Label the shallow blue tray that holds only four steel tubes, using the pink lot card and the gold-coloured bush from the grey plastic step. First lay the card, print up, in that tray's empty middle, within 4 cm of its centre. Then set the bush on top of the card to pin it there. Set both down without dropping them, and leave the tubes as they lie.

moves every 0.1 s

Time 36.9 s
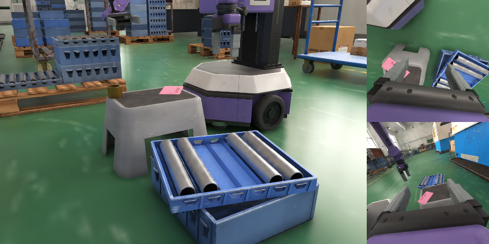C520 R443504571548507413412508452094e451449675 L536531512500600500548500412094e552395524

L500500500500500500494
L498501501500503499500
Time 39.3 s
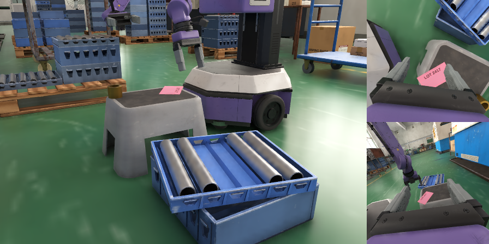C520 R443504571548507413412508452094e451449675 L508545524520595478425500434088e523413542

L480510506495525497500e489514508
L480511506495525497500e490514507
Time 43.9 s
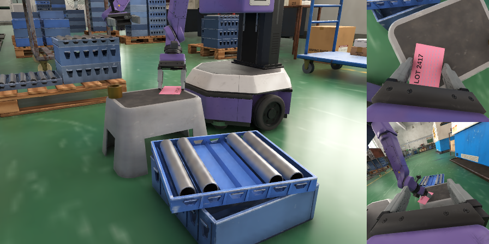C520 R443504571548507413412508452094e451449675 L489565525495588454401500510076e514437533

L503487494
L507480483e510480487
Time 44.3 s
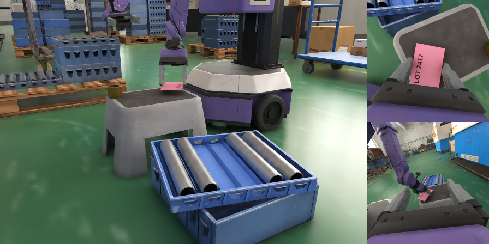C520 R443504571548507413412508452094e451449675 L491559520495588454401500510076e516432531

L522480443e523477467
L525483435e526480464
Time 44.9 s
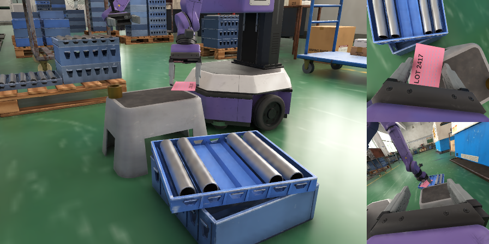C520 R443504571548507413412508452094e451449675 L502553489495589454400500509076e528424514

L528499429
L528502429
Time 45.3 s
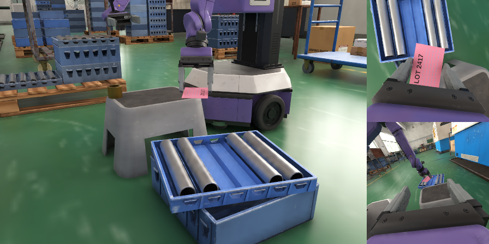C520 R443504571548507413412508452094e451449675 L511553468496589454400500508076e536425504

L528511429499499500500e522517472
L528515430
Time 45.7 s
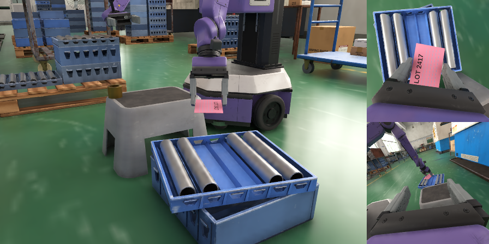C520 R443504571548507413412508452094e451449675 L519558446497589454400500507076e542431496

L524531437
L521536445500499500500
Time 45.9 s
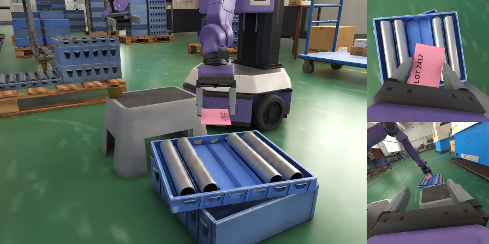C520 R443504571548507413412508452094e451449675 L523563437497589454400500507076e542436494

L517538454
L511535468499499501500e493545496
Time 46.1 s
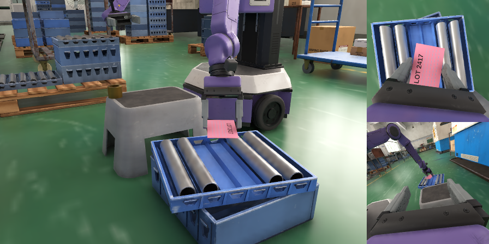C520 R443504571548507413412508452094e451449675 L526569430498589454400501506076e540444493

L506530479e498537496
L502520488e502524497
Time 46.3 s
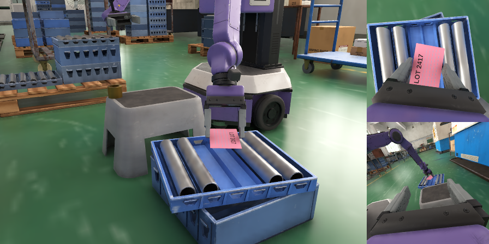C520 R443504571548507413412508452094e451449675 L527574427497588454400500506076e539451493

Le501514499
Le500505500
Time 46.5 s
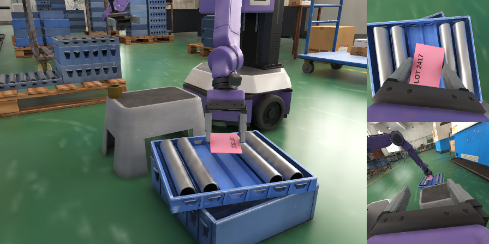C520 R443504571548507413412508452094e451449675 L527575426497588453400500506076e540454492

Le500501500
Le500500500
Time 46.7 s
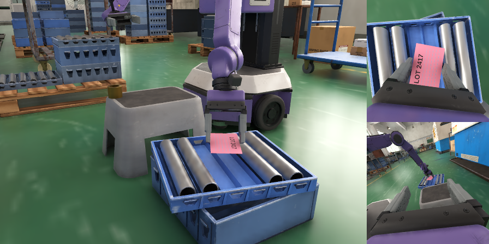C520 R443504571548507413412508452094e451449675 L527575425497588453400500506076e540454492

Le500500500
Le500500500
Le500500500
Le500500500
Le500500500
L500501500
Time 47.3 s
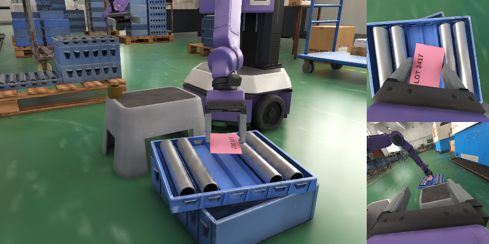C520 R443504571548507413412508452094e451449675 L527576425497588453400500506076e540455492

Re499500500 L499507499e503507498
Re499500500 L498515497e508515495
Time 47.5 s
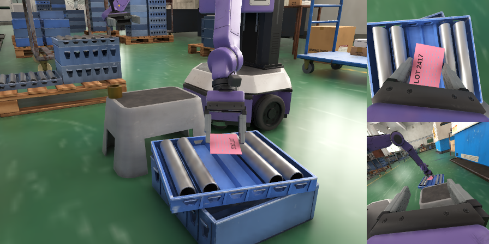C520 R443504571548507413412508452094e451449675 L527576425497588453400500506076e540455492

Re499500500 L497524497e511524493
L498530497e512530495
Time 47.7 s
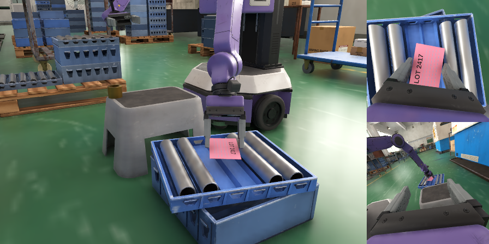C520 R443504571548507413412508452094e451449675 L527580425497588453400500506076e541458491

L498529498e511531496
L499525499e510526498
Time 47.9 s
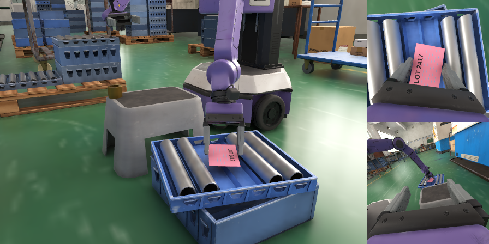C520 R443504571548507413412508452094e451449675 L526585425497588453400500506076e543463490

L500517499500501500500e507518499
L500511500e504513499
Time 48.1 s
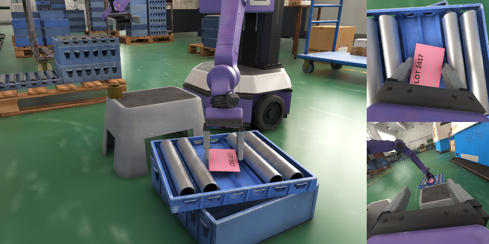C520 R443504571548507413412508452094e451448675 L527588425497588453400500506076e544466490

Le501506500
L500502500500500500500
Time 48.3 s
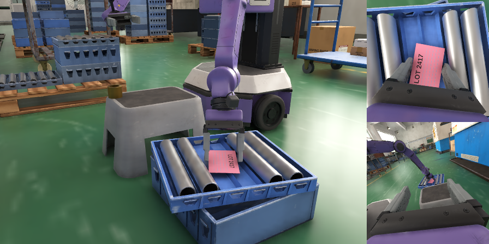C520 R443504571548507413412508452094e451448675 L527588425497588453400500507076e545468490

hold
hold
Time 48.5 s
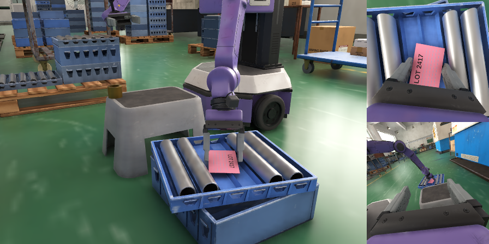C520 R443504571548507413412508452094e451449675 L527588425497588453400500506076e545468490

hold
hold
L500501500500500500506
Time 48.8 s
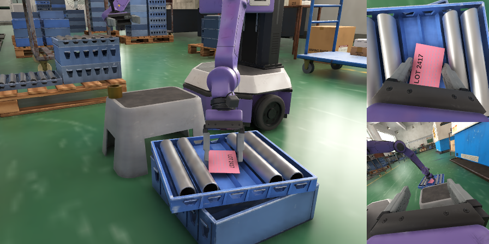C520 R443504571548507413412508452094e451449675 L527588425497588453400500506076e545468490

hold
hold
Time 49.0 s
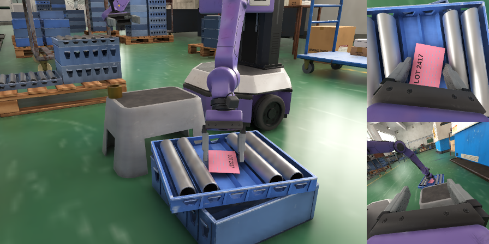C520 R443504571548507413412508452094e451449675 L527589425497588453400500506082e545468490

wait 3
L500493500
L500483500
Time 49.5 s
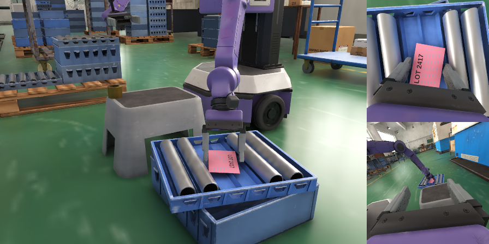C520 R443504571548507413412508452094e451449675 L527588425497588453400500506082e545468490

L497471503500501500500
L494462507500503500500
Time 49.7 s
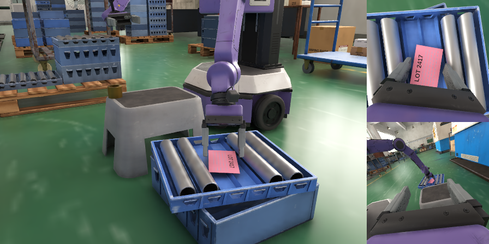C520 R443504571548507413412508452094e451449675 L526584425497588453400500507082e544464490

L489457514500506500500
L480455524500509500500
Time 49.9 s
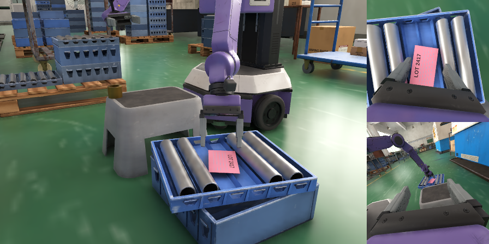C520 R443504571548507413413508452094e451449675 L524577427496588453400500510082e541458491

L471456535499512500500
L461459545499514500500
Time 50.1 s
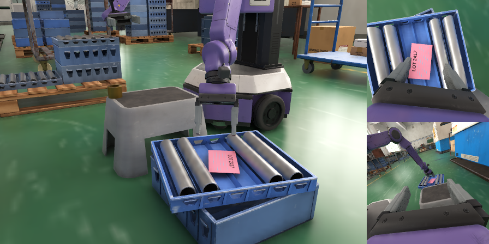C520 R443504571548507413413508452094e451449675 L520570432493588453401500516082e544449490

L456462550499515500500
L453467553500515500500
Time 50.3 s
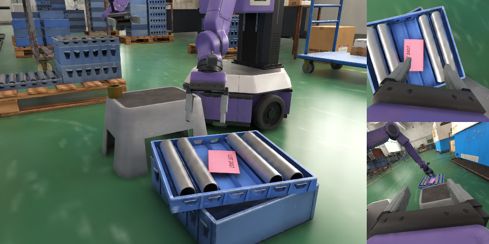C520 R443504571548507413413508452094e451449675 L513564440489588453403500524082e545442490

L453470554500515500500
L452474555500515500500
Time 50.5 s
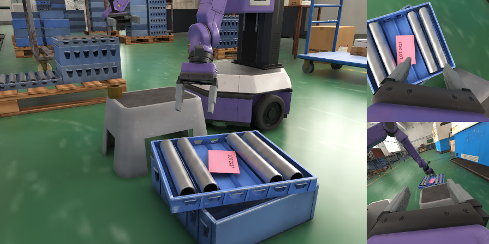C520 R443504571548507413413508452094e451449675 L508561446486588454404500530082e543437493

L452476555499515501500
L450478555499515501500
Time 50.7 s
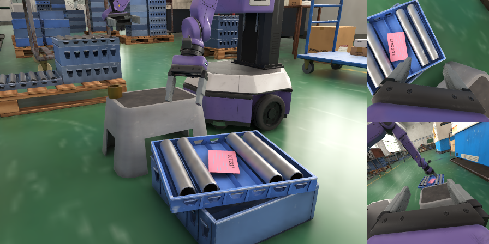C520 R443504571548507413413508452094e451449675 L499556456481588455408500539082e540433496

L450480555500515501500
L449482556500515500500
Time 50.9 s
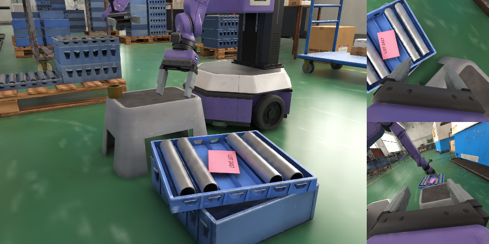C520 R443504571548507413413508452094e451449675 L491553465477587457411500546082e537430500

L449484556500515500500
L449486556500515500500e474491534
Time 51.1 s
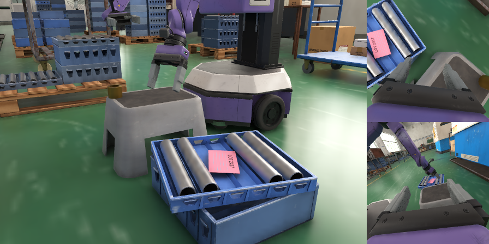C520 R443504571548507413412508452094e451449675 L483551473474587458415500553082e533427505

L448488556500515500500e475494534
L447489556500515501500
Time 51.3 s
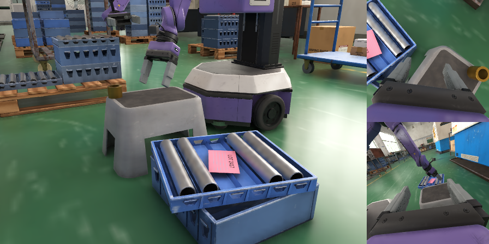C520 R443504571548507413412508452094e451448675 L477549479472587460418500558082e529426511

L446492555499515501500
L445495555499515501500
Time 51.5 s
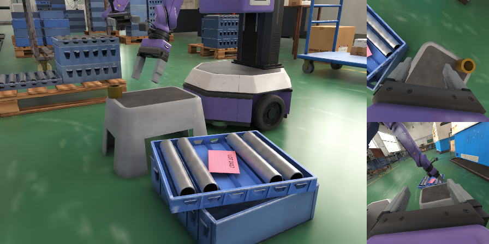C520 R443504571548507413412508452094e451448675 L467547490468587462425500566082e525426516

L444498553500515501500
L447503548500515501500e481517524
